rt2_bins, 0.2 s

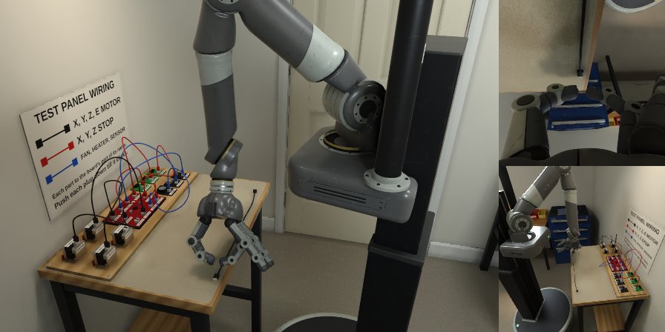R 283 278 44, -18 48 -86, -97 -23 8, 11, tips 0 -18 158, 30 125 157, 0 17 160, -30 125 157. Base. Camera -155 898 694, 43 -78 -45, -88 -48 -1

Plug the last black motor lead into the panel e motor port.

0 128 128 116 128 128 128 237 128 128 128 128 128 128 128 128 128 128 128 128 128 128 128
